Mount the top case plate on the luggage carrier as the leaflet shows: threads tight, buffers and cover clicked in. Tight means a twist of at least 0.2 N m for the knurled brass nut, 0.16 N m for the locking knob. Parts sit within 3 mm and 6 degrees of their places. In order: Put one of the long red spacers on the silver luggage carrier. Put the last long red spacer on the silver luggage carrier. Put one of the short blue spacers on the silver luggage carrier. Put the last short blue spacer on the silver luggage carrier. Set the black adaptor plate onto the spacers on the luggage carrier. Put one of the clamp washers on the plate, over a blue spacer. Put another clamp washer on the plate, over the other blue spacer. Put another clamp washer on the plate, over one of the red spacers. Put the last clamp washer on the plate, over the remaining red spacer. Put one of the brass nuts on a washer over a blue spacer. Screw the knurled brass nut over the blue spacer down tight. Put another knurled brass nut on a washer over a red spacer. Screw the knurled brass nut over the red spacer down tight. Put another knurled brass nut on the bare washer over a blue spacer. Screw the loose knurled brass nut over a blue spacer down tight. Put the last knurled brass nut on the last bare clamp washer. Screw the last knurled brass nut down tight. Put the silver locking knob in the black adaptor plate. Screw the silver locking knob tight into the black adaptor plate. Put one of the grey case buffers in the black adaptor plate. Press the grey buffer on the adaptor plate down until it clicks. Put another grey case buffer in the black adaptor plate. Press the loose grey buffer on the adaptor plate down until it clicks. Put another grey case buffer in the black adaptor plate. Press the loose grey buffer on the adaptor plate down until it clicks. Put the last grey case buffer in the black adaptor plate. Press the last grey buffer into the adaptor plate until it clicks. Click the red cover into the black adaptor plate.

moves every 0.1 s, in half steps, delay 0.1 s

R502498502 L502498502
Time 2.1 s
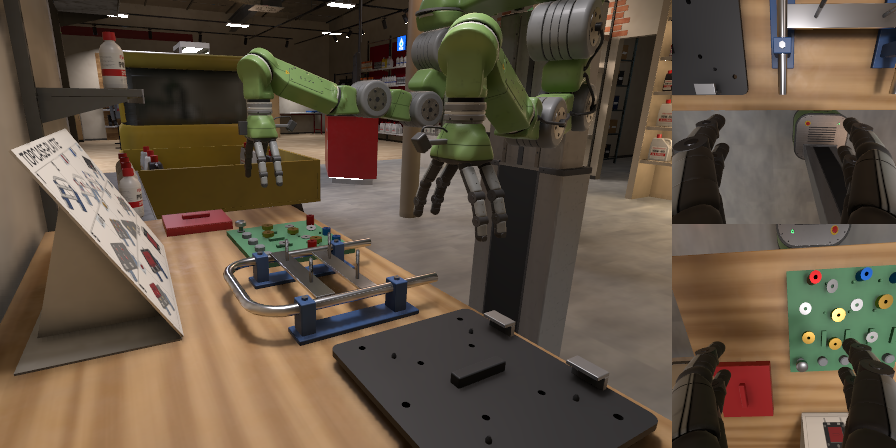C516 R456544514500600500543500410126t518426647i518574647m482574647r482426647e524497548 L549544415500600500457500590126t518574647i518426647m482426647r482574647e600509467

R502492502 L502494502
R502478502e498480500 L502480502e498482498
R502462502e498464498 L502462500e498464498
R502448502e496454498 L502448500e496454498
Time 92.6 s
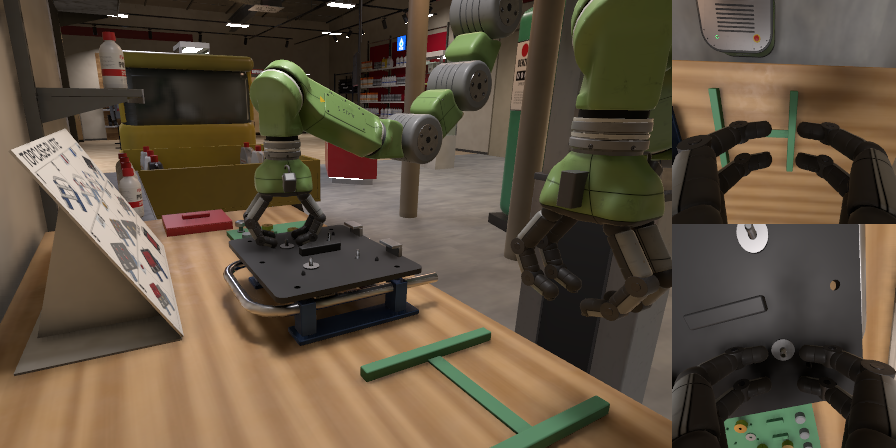C516 R479559426500600500404500474030t518477631i518523631m482522631r482478630e540517470 L561547347500600500547500412024t518520631i518480631m482480631r482520630e613509399

hold
R502496504r500499500
R501480514500498500500
R501466530502492500500
R502474564510478503500
R501490597517466508500
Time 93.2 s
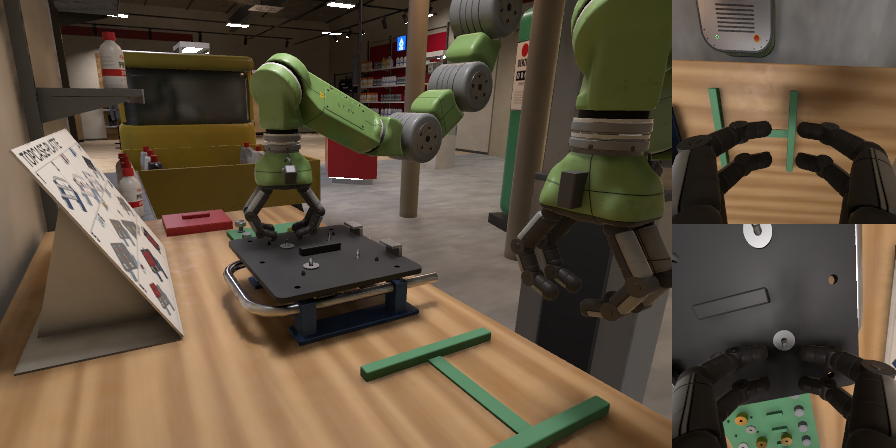C516 R479554430499600501405499470030t518477631i518523631m482522631r482477630e541516472 L561547347500600500547500412024t518520631i518480631m482480631r482520630e613509399

R501502613521460510500
R503508615521458510500
R503516613521458510500
R501522609519458512500
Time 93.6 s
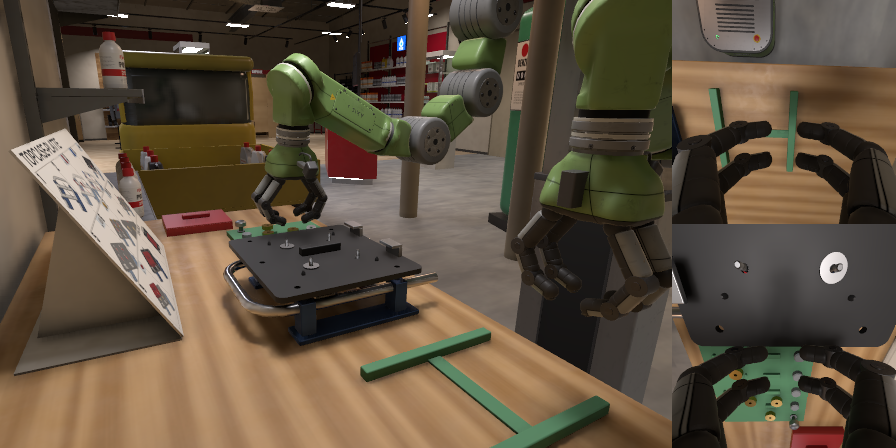C516 R480555453490599513417499444030t518477631i518523631m482522631r482477630e550521482 L561547347500600500547500412024t518520631i518480631m482480631r482520630e613509399

R502530603519460514500
R502536599517460516500
R502538597515462516500
R503538591513464515500
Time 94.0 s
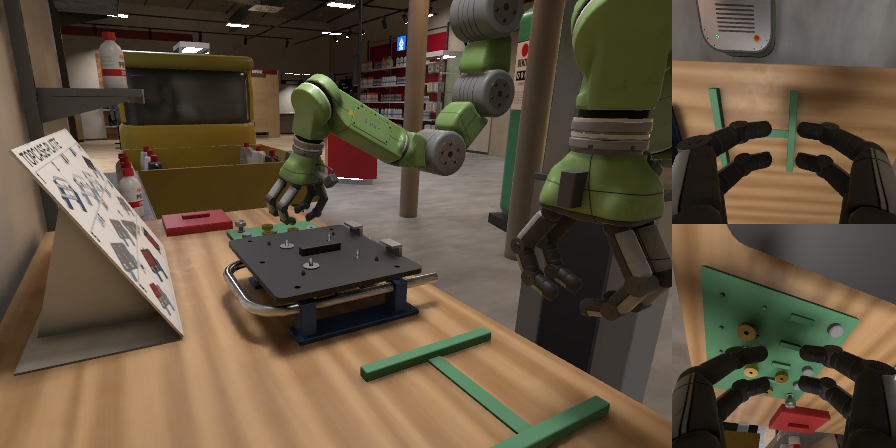C516 R479561474475595519438499422030t518477631i518523631m482522631r482477630e563529493 L561547347500600500547500412024t518520631i518480631m482480631r482520630e613509399

R504534579509472513500
R502528562507480511500
R500516536
hold
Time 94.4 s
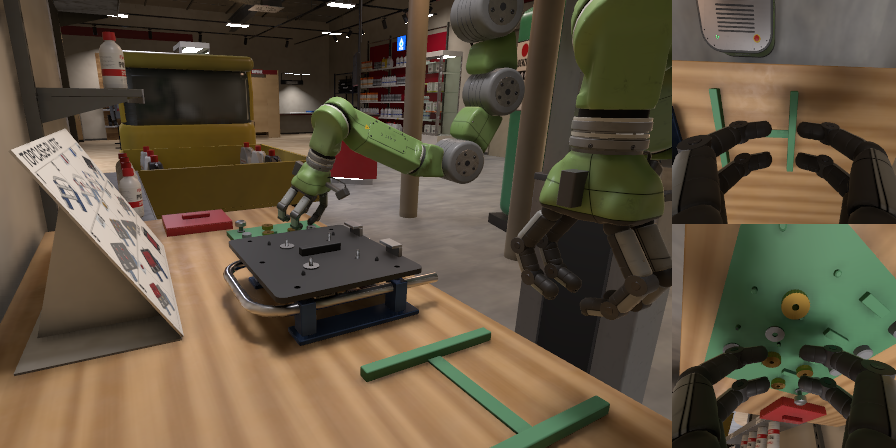C516 R479568489464592519453500412030t518477631i518523631m482522631r482477630e573532498 L561547347500600500547500412024t518520631i518480631m482480631r482520630e613509399

R502500500
hold
hold
hold
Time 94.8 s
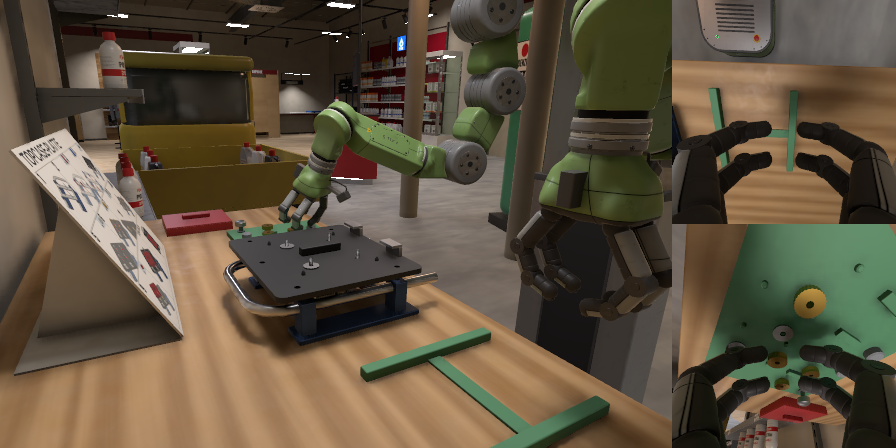C516 R479568489464591519453500412030t518477631i518523631m482522631r482477630e573532498 L561547347500600500547500412024t518520631i518480631m482480631r482520630e613509399

R502512502
R502524502
R502526500500498500500
R502522500
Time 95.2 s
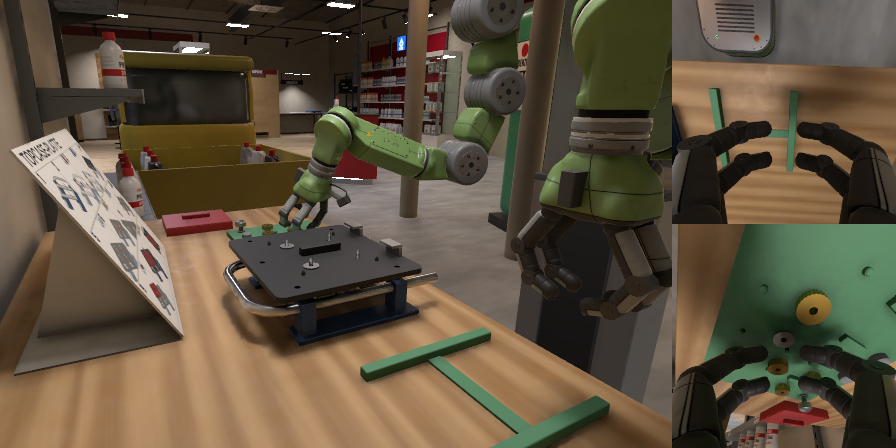C516 R479572489464591519453500412030t518477631i518523631m482522631r482477630e574533498 L561547347500600500547500412024t518520631i518480631m482480631r482520630e613509399

R502512500
hold
hold
Rt500505500i500495500m500495500r500505500
hold
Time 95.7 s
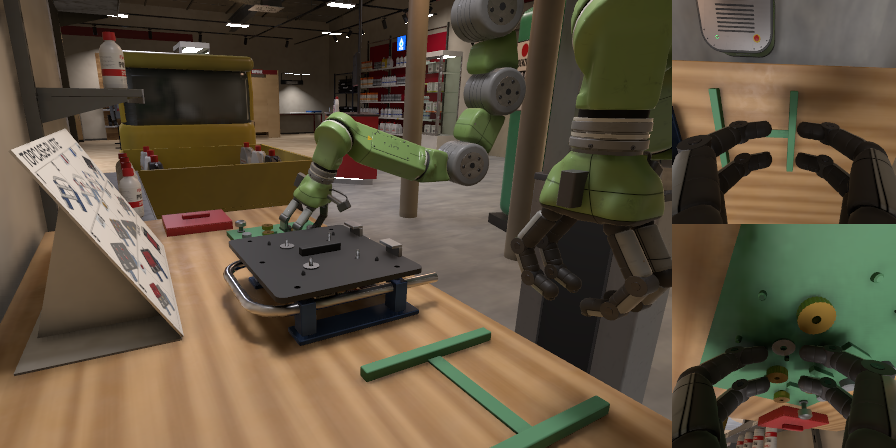C516 R479574489464591519454500411030t518477631i518523630m482522631r482477630e574533498 L561547347500600500547500412024t518520631i518480631m482480631r482520630e613509399

Rm500495500
Rt500503500i500495500m500495500r500505500
Rr500505500
Rt500502500i500496500
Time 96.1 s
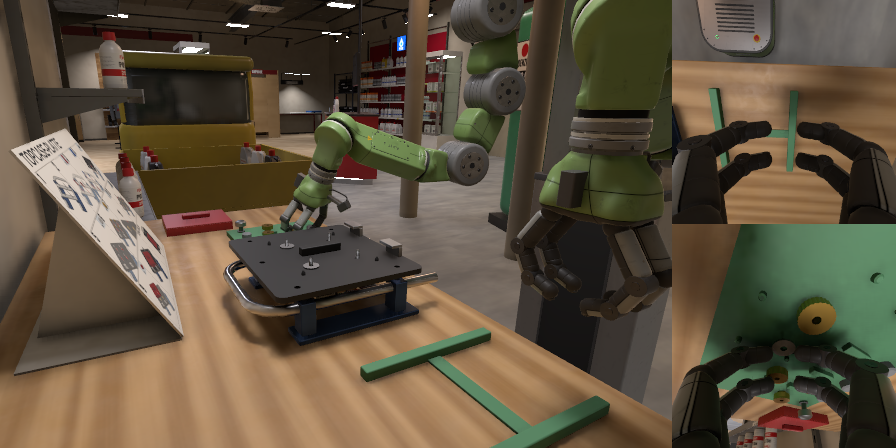C516 R479574489464591519454500411020t518482630i518518630m482517631r482482630e574533498 L561547347500600500547500412024t518520631i518480631m482480631r482520630e613509399

Rt500498500i500499500r500501500
Rt500500499i500497498m500497498r500502498
Rt500503498i500494497m500494497r500505497
Rt500506498i500491497m500491496r500508497
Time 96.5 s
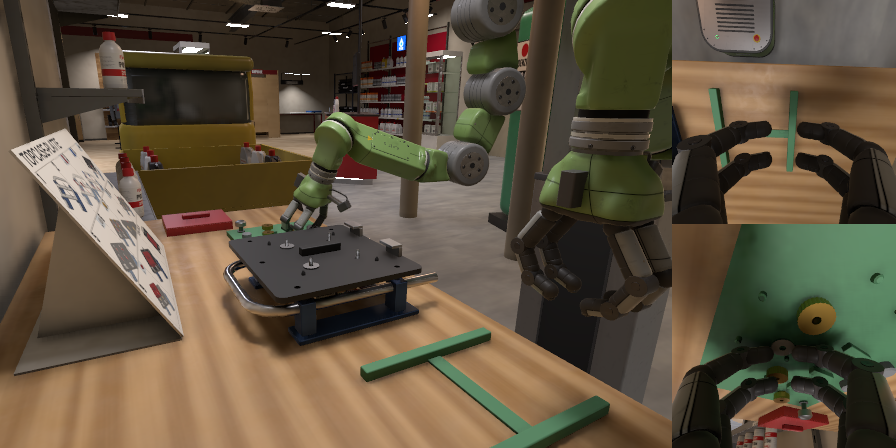C516 R479574489464591519454500411017t518483630i518515630m482513630r482486629e574533498 L561547347500600500547500412024t518520631i518480631m482480631r482520630e613509399

R502488496500498500500t500504499i500494498m500496499r500504499
R505470486500490500500t500503499i500496499m500500501r500499501
R509452467500476502500t500502499m500503502
R518444441500460500500
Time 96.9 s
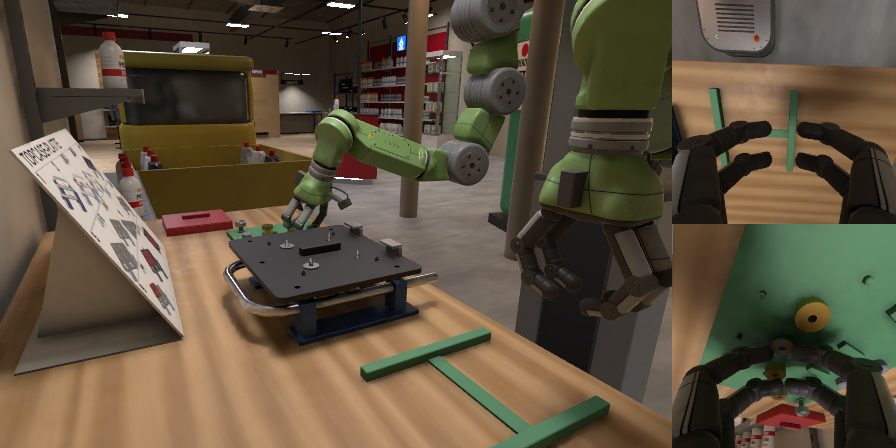C516 R480570487463591517458500409016t518483631i518515631m482508628r482490628e575533498 L561547347500600500547500412024t518520631i518480631m482480631r482520630e613509399

R524442422500450500500
R525442414500446500500i500497498
R525444412498446500500
R523450408498444500500
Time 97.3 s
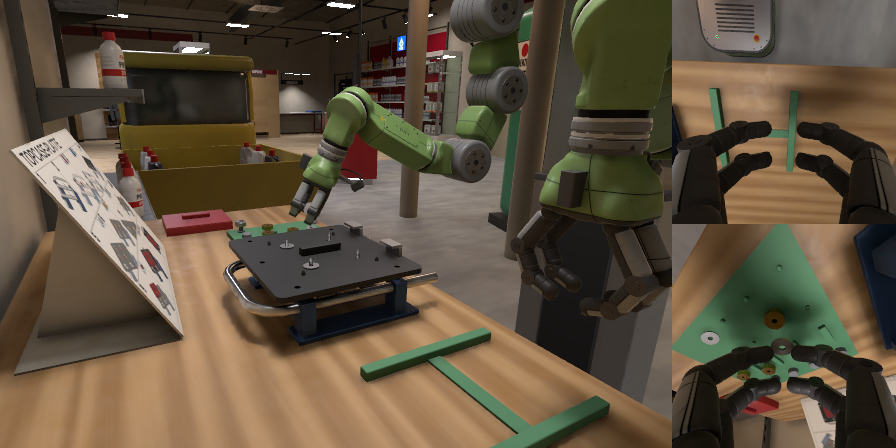C516 R484559473459591505488500401016t518483631i518515631m482510629r482489629e575531498 L561547347500600500547500412024t518520631i518480631m482480631r482520630e613509399

R526460402500442498500i500497499m500501500r500499501
R528468396500440498500
R529478390498440500500
R529490386498438500500
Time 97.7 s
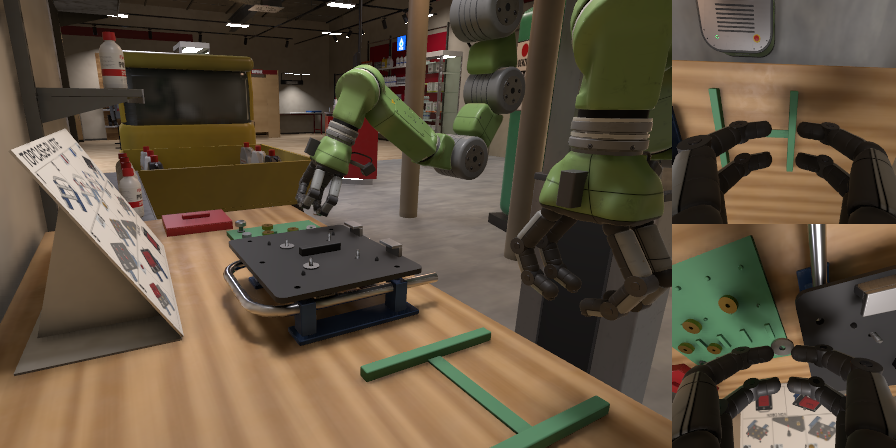C516 R489551452461591489529501404016t518483631i518515631m482511629r482488629e572529494 L561547347500600500547500412024t518520631i518480631m482480631r482520630e613509399

R526502396498444500500t500504499i500495499m500498500r500502500
R520510416498458500500i500495498r500502499
R513510445498476500500
R508506477498490500500
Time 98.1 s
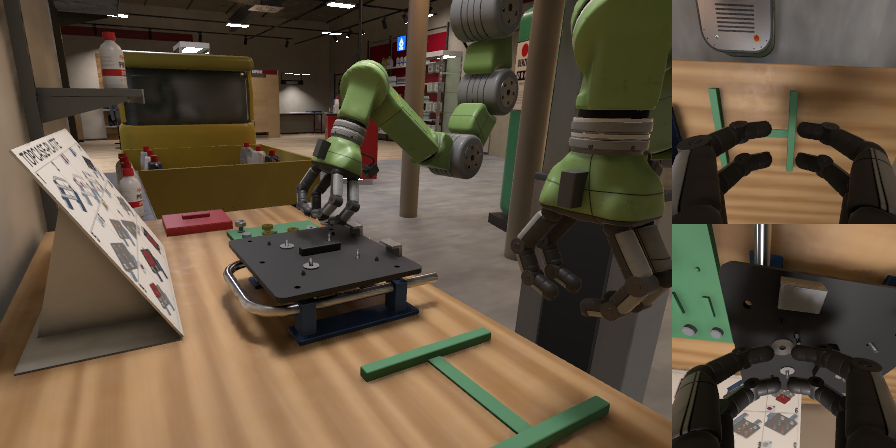C516 R494551430468591475562501422016t518483631i518515631m482510629r482489629e567528489 L561547347500600500547500412024t518520631i518480631m482480631r482520630e613509399

Rt500503499i500496498m500501501r500499501
Rt500502499
Ri500497498r500498501
Rm500501500
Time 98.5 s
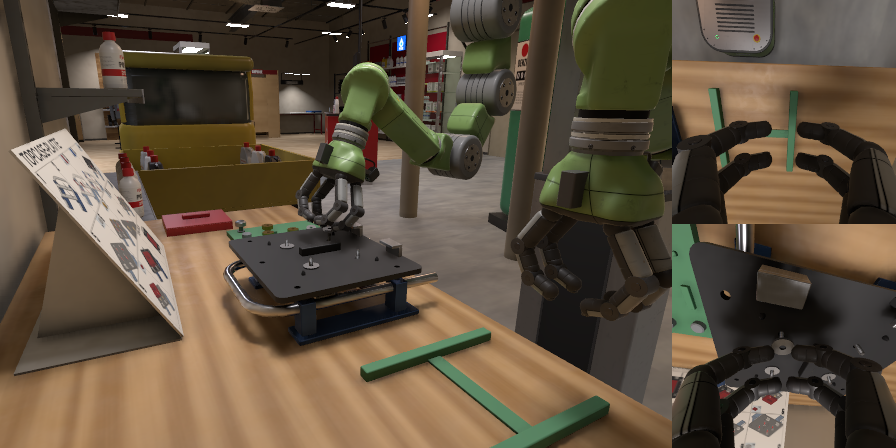C516 R495551427469591473566500425016t518483631i518515631m482510630r482489629e567528488 L561547347500600500547500412024t518520631i518480631m482480631r482520630e613509399

Ri500497499
R500502500m500501500
R500506500
R502510502
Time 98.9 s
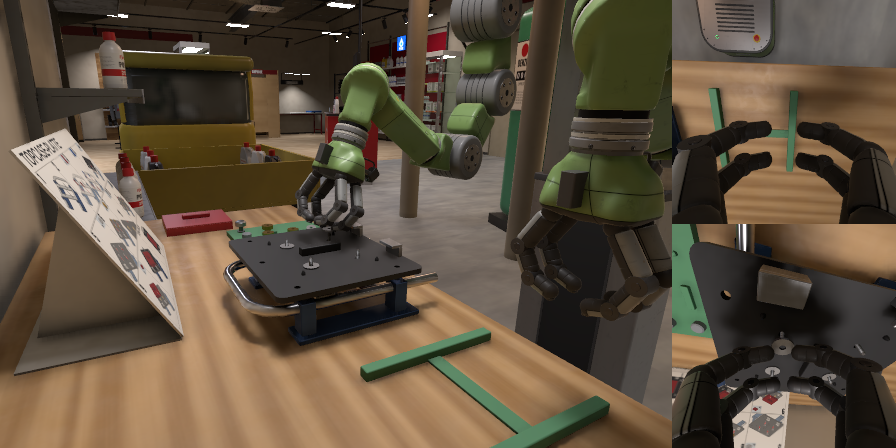C516 R495552427469591473566500425016t518483631i518515631m482511630r482488630e567528488 L561547347500600500547500412024t518520631i518480631m482480631r482520630e613509399

R502514502
R502518502i500498499
R502520502
R502512502
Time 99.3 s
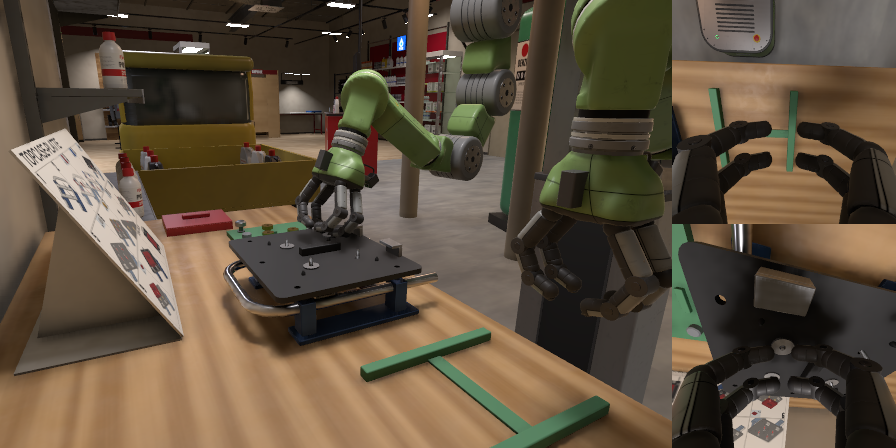C516 R495555427469591473566500425016t518483631i518515631m482511630r482488630e568529489 L561547347500600500547500412024t518520631i518480631m482480631r482520630e613509399

Rt500501499
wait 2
Ri500499499
Rt500501500i500500501
Rt500499500i500501500m500501500r500499500
Rt500498500i500502500m500502500r500498500
Rt500497500i500503500m500503500r500497500
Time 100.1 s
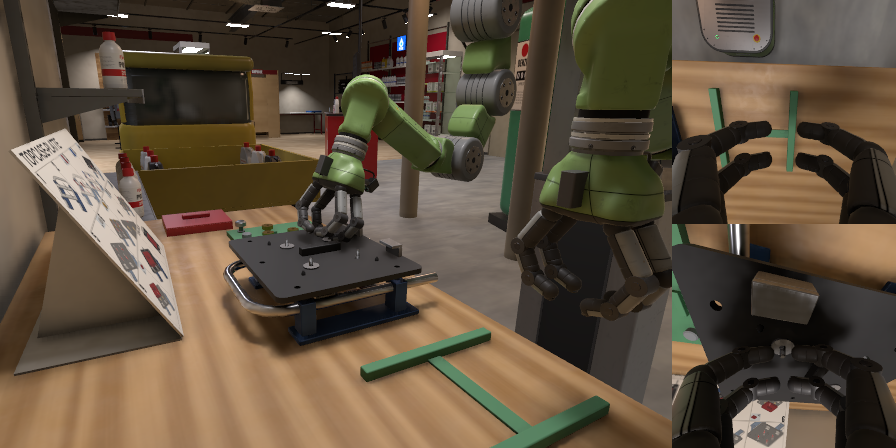C516 R495556427469591473566500425017t518482631i518516631m482512630r482487630e568529489 L561547347500600500547500412024t518520631i518480631m482480631r482520630e613509399

Rt500496500i500504500m500504500r500496500
Rt500493500i500508500m500510500r500491500
Rt500493500i500508500
hold
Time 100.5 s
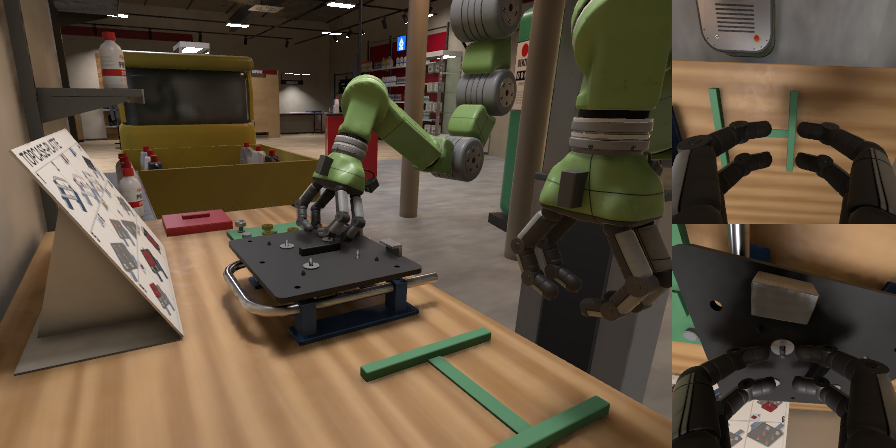C516 R495556427469591473566500425028t518477631i518521631m482518630r482481630e568529489 L561547347500600500547500412024t518520631i518480631m482480631r482520630e613509399

Rt500499500i500503500r500497501
Rt500501500
Rt500502500
R499486506500504500500t500502500
R498462518498510502500t500502500
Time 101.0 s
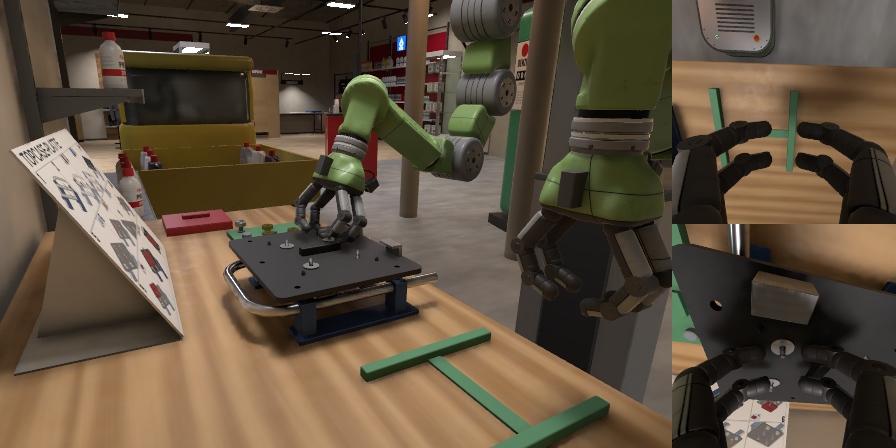C516 R495556427469591473566500424033t518475631i518525631m482523630r482477631e568529489 L561547347500600500547500412024t518520631i518480631m482480631r482520630e613509399

R497456546498534504500i500499500
R496474586497570508500i500498500
R493492614497594510500
R490500624497604512500
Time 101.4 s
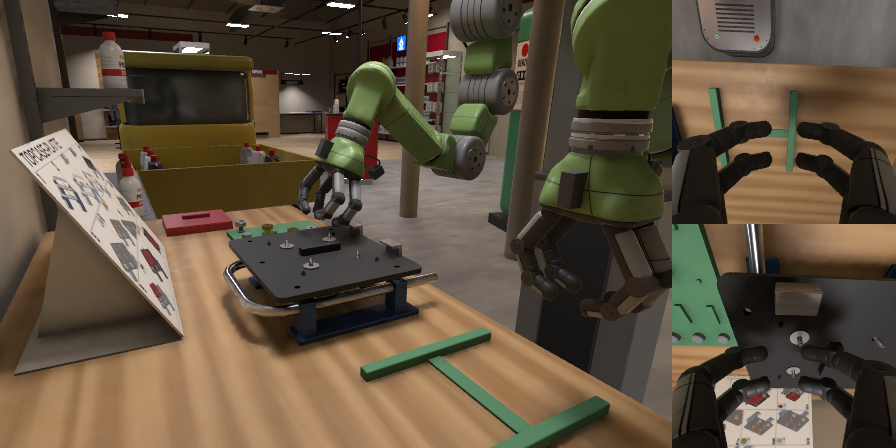C516 R493550439458590484536500407031t518477631i518524631m482523630r482477631e573530494 L561547347500600500547500412024t518520631i518480631m482480631r482520630e613509399

R488506621499604512500
R486512619503602512500
R485520615507598513500
R485526609507596511500
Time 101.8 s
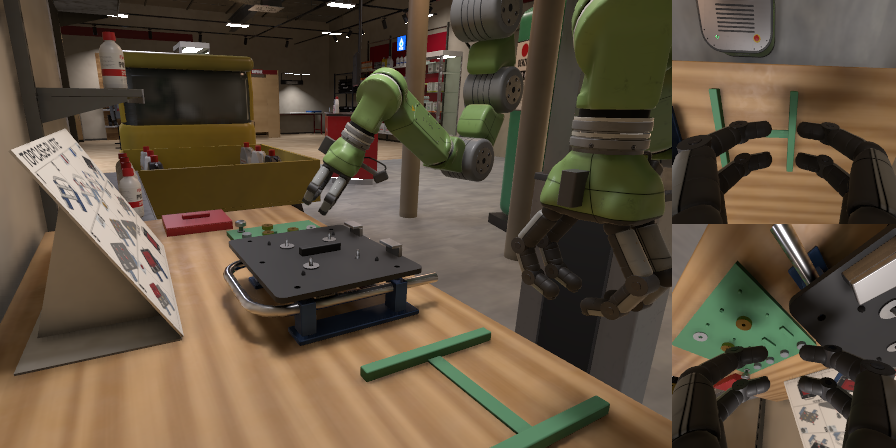C516 R491551465451586518465499406030t518477631i518523631m482523630r482477631e576531497 L561547347500600500547500412024t518520631i518480631m482480631r482520630e613509399

R488530605509594509500
R488536601509592507500 L502498502
R486540599511590507500
R484540599512590505500
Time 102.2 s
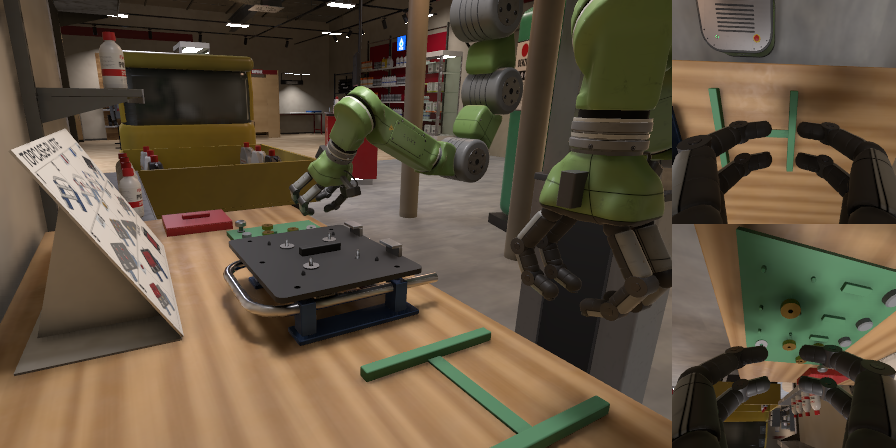C516 R489557485466582546419500441030t518477631i518523631m482523630r482477631e572531494 L561547347500600500547500412024t518520631i518480631m482480631r482520630e613509399

R487536593512580503500
R488530581508562501500
R492522558506540501500
R497508528
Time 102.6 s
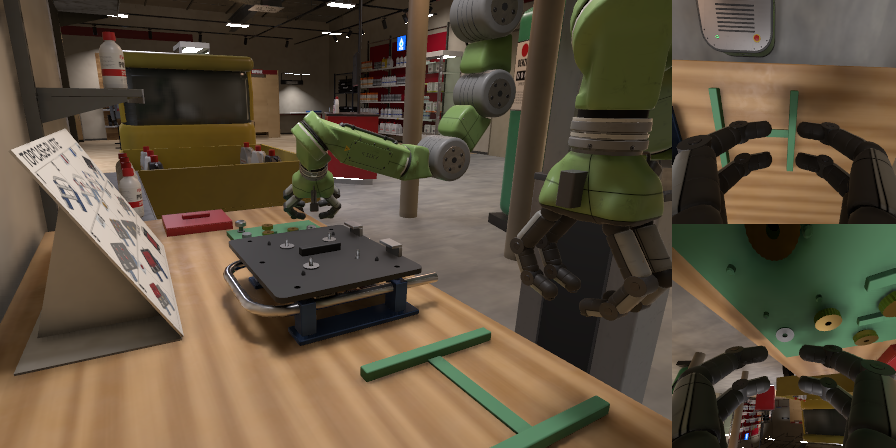C516 R487565504496577563400500493030t518477631i518523631m482523630r482477631e560529492 L561547347500600500547500412024t518520631i518480631m482480631r482520630e613509399

R503500506
hold
hold
hold
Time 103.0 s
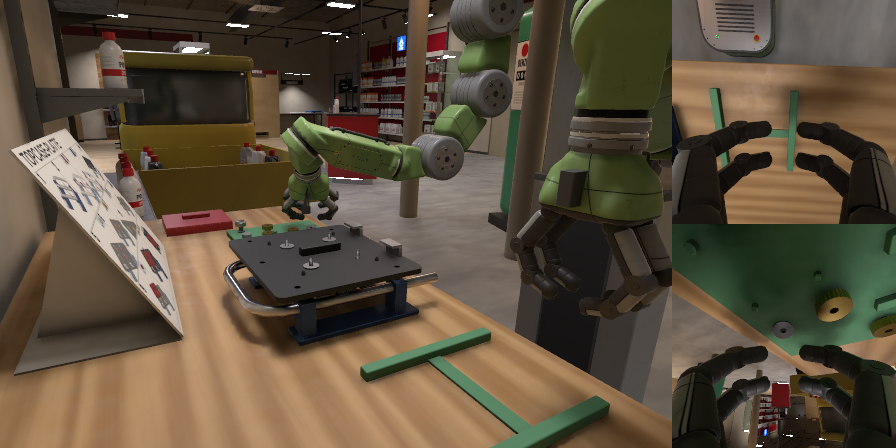C516 R486566508501577564400500501030t518477631i518523631m482523630r482477631e558529492 L561547347500600500547500412024t518520631i518480631m482480631r482520630e613509399

hold
R500500500
R500500500
hold
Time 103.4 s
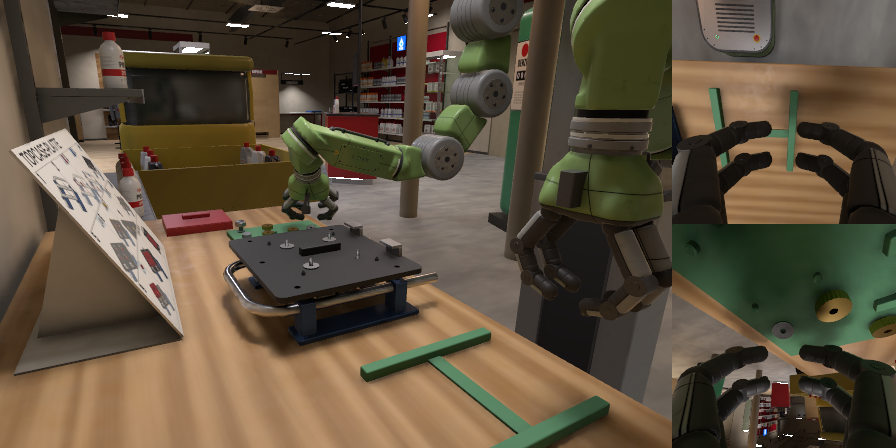C516 R486566508501577564400500501030t518477631i518523631m482523630r482477631e558529492 L561547347500600500547500412024t518520631i518480631m482480631r482520630e613509399

hold
R502512500
R502524500
R502526502
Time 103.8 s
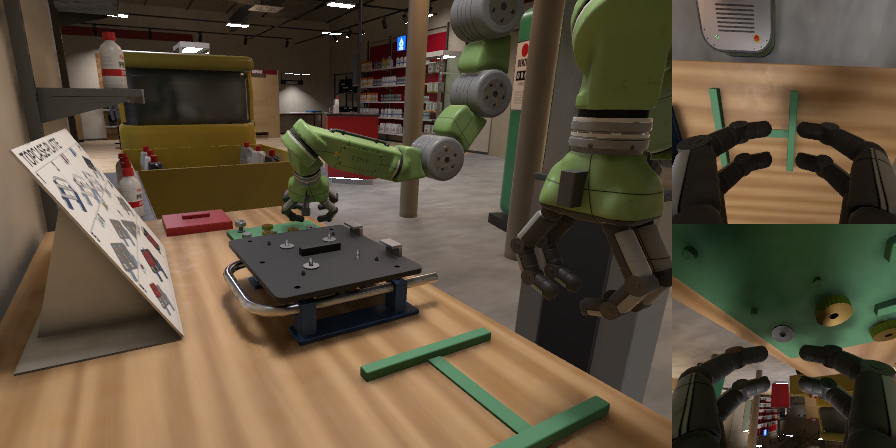C516 R486568508501576564400500501030t518477631i518523631m482523630r482477631e558529492 L561547347500600500547500412024t518520631i518480631m482480631r482520630e613509399

R502520502
hold
R502502500
R502500500
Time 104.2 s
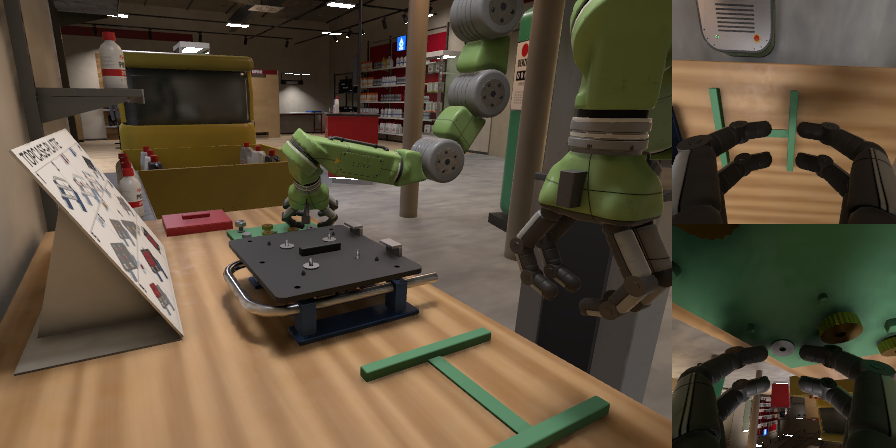C516 R486572508501576564400500501030t518477631i518523631m482523630r482477631e558530492 L561547347500600500547500412024t518520631i518480631m482480631r482520630e613509399

hold
Rt500502500i500497500m500498501r500503500
Rt500505500i500495500m500496501r500505500
Ri500495500m500495500r500505500
Rt500504500i500495500m500495500r500505500
Rt500503500i500495500m500495500r500505500
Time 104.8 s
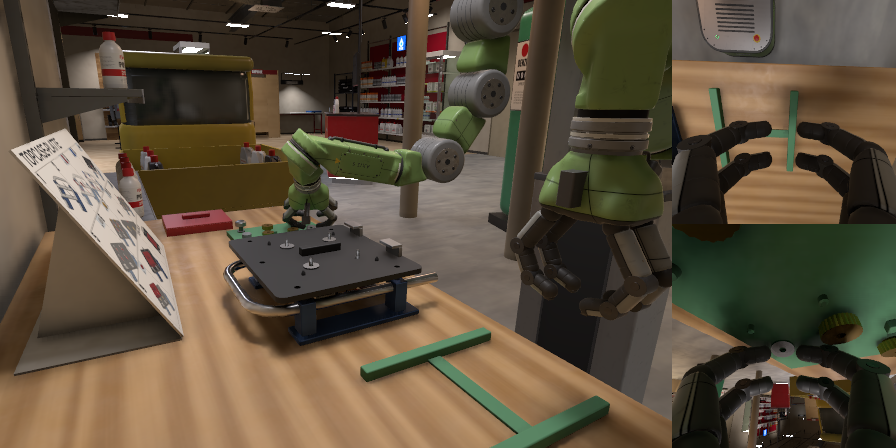C516 R486572508501577564400500501021t518481631i518519631m482519631r482481631e558530492 L561547347500600500547500412024t518520631i518480631m482480631r482520630e613509399

Rm500496500
Rt500498499i500499499m500499499r500501499
Rt500500498i500496498m500497498r500503498
R502496500t500502498i500495497m500496497r500504497
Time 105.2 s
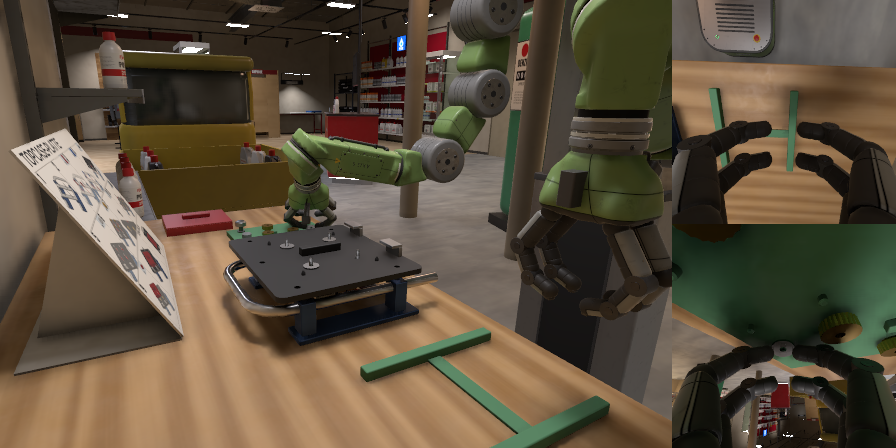C516 R486572508501577564400500501018t518482631i518516631m482515630r482485630e558530492 L561547347500600500547500412024t518520631i518480631m482480631r482520630e613509399

R505480490498496500500t500504499i500494498m500495498r500505498
R509464475496488500500t500504499i500494498m500496499r500504499
R513456445496476500500t500503499i500496499m500499501r500501501
R520458422494464499500t500504498i500495498r500501500
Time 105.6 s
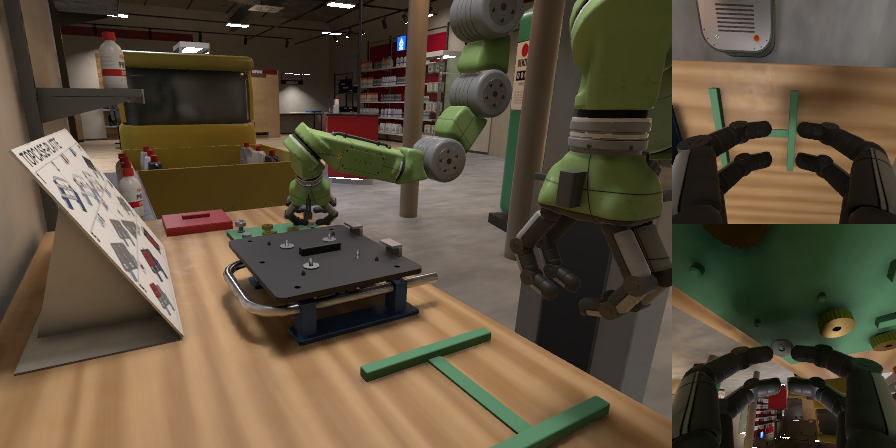C516 R487568505498578563400500497016t518482631i518515630m482510628r482490628e560530492 L561547347500600500547500412024t518520631i518480631m482480631r482520630e613509399

R523458408492458499500m500499500
R523458406492458497500t500505498i500493497m500497499r500503499
R521460406492458495500r500502500
R521460406492458495500m500499500
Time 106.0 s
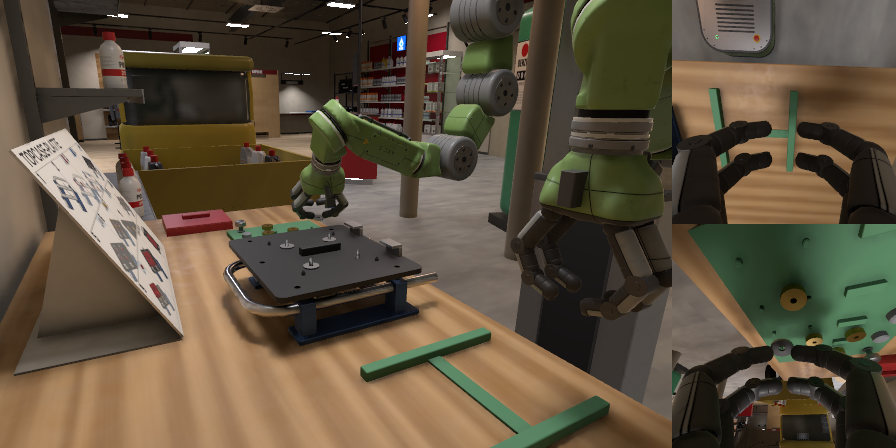C516 R491558484480581555406500466016t518483631i518515631m482509628r482491628e566528490 L561547347500600500547500412024t518520631i518480631m482480631r482520630e613509399

R521462406490456495500i500494498m500501501r500499501
R522464404491456493500t500503499i500495498m500502501r500498501e504480482 Le500502500
R522468398493456493500i500496498m500503501
R525474394493454493500i500496498r500498501
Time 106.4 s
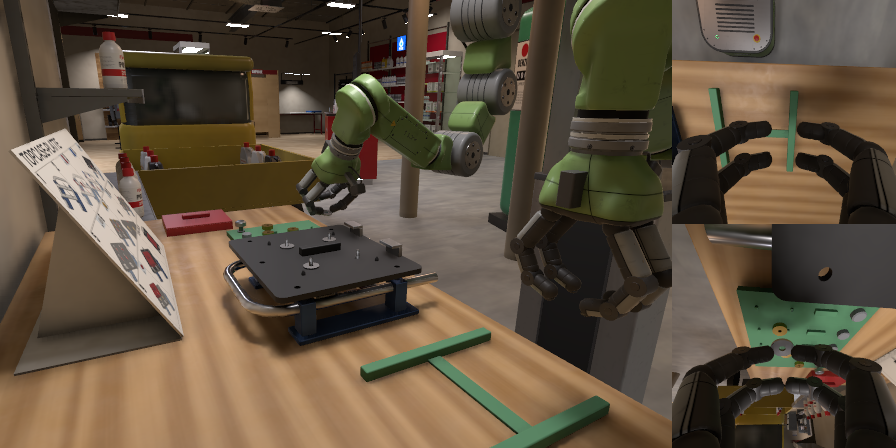C516 R494552466469584544419500441016t518483631i518515631m482509629r482491629e567526487 L561547347500600500547500412024t518520631i518480631m482480631r482520630e613509399

R525484390493452491500t500502499m500502501r500498501
R523488386493452491500i500497499
R524494384493450491500
R526498382495450491500
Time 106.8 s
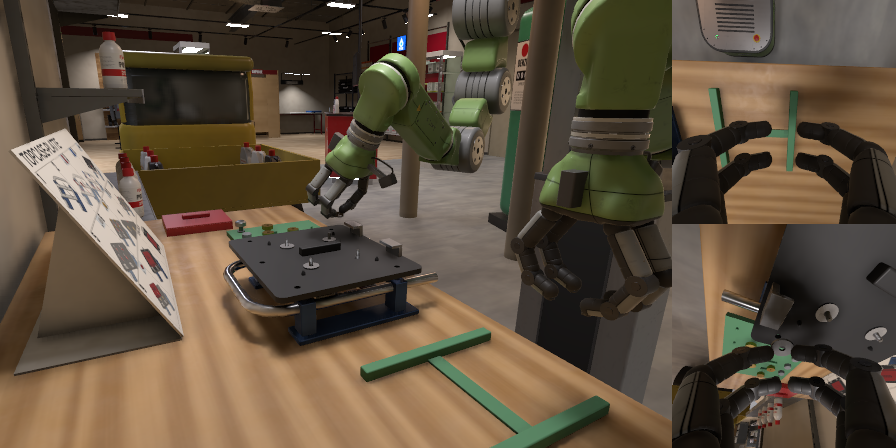C516 R498548443461588528443501418016t518483631i518515631m482511630r482489630e566524481 L561547347500600500547500412024t518520631i518480631m482480631r482520630e613509399

R526502382495450489500m500501500r500499500
R523504388495452489500
R519514409495460491500
R514522437496472496500
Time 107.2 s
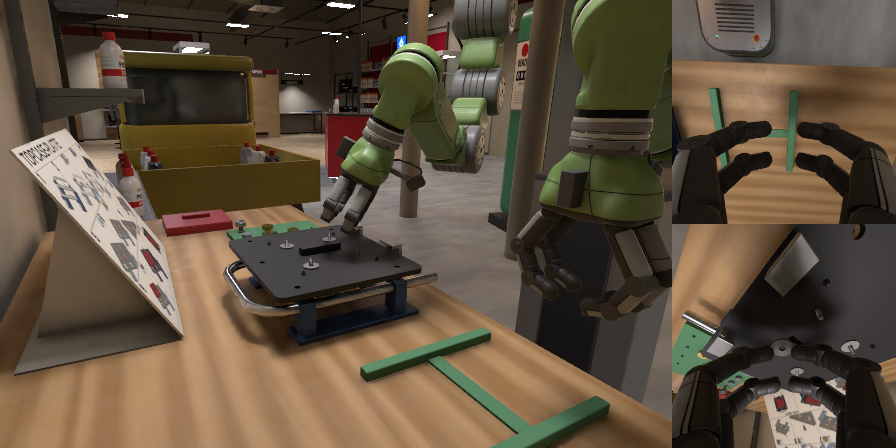C516 R503548417460591512475502403016t518483631i518515632m482512630r482488630e564522471 L561547347500600500547500412024t518520631i518480631m482480631r482520630e613509399

R507516467496486498500
R503506490
hold
hold
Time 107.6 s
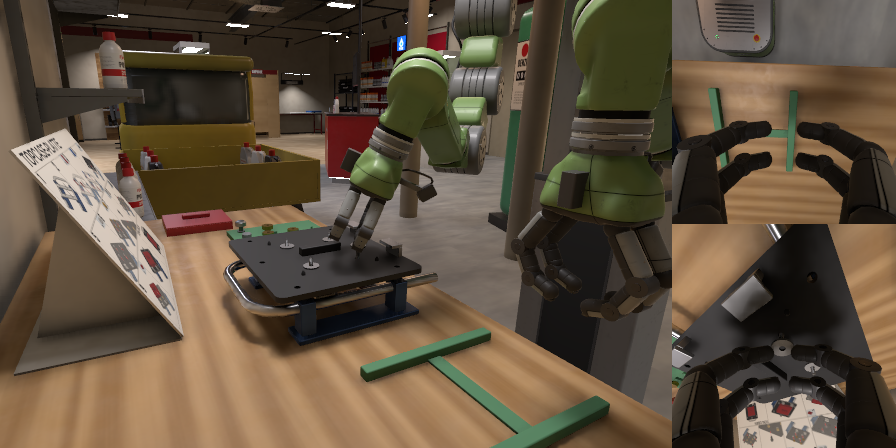C516 R505552408461592506488501401016t518483631i518515632m482512630r482488630e564522468 L561547347500600500547500412024t518520631i518480631m482480631r482520630e613509399

hold
hold
hold
R502498504
hold
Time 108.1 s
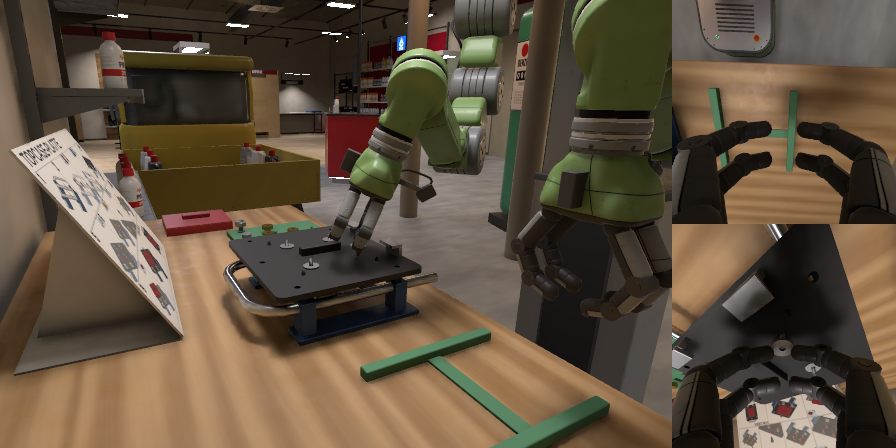C516 R505552408461592506488501401016t518483631i518515632m482512630r482488630e564523468 L561547347500600500547500412024t518520631i518480631m482480631r482520630e613509399

hold
hold
R500502502
R500506502
R500510502
